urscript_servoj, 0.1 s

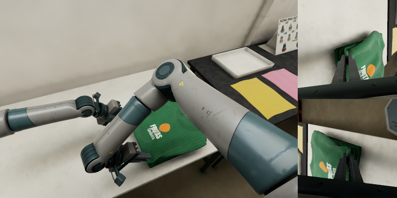R joints 82 -20 -126 103 -96 102 104, 373 10 86, 27 -63 -73, -29 67 -68, 8. L joints 57 48 -86 110 65 -36 -94, 575 99 88, 27 -62 -73, 30 -67 68, 8. Torso joints 815. Base. Head 0 48. Camera 134 3 739, 67 0 -75, 0 -100 0
servoj([1.4261, -0.3439, -2.2048, 1.7942, -1.6759, 1.7720, 1.8207]) # right
rq_move(240) # right
servoj([0.9895, 0.8428, -1.4944, 1.9192, 1.1270, -0.6238, -1.6424]) # left
rq_move(240) # left
set_torso([0.815])
set_base([0.000, 0.000, 0.0000])
set_head([0.0005, 0.8377])

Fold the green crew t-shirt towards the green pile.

servoj([1.4298, -0.3394, -2.2002, 1.8026, -1.6779, 1.7688, 1.8239]) # right
rq_move(192) # right
servoj([0.9895, 0.8413, -1.4943, 1.9181, 1.1283, -0.6233, -1.6425]) # left
rq_move(192) # left
set_base([0.000, 0.000, 0.0002])
